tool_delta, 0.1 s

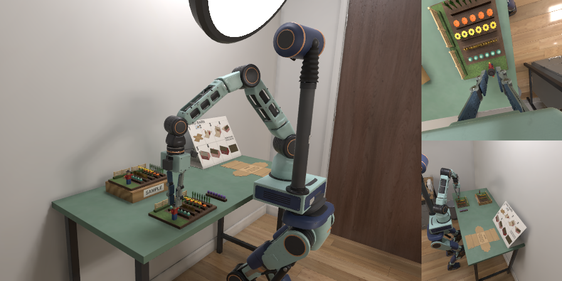R -118 463 1040, -1 100 0, 80 0 -59, 24. Base. Camera 554, 1 22 98, 100 -3 0

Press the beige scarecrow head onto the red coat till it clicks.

R500500500500500500500 B500500500
